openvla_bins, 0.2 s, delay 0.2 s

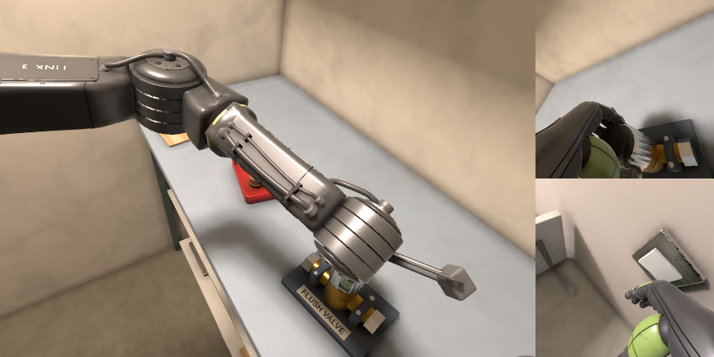R 275 51 185, 60 -46 65, 79 24 -56, 96, tips 15 -12 123, 21 106 124, 4 106 125, -13 107 122, -28 104 102. L 133 146 495, -6 74 67, -44 58 -68, 51, tips 15 -16 124, 20 -83 125, 4 -81 126, -13 -76 122, -28 -79 109. Camera 1359, 6 -74 -67

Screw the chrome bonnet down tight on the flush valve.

128 128 128 128 128 128 255 128 128 128 128 128 128 128 128 128 128 128 128 128 128 128 128 128 128 124 189 182 94 128 127 128 128 129 128 128 130 128 128 129 128 128 129 128
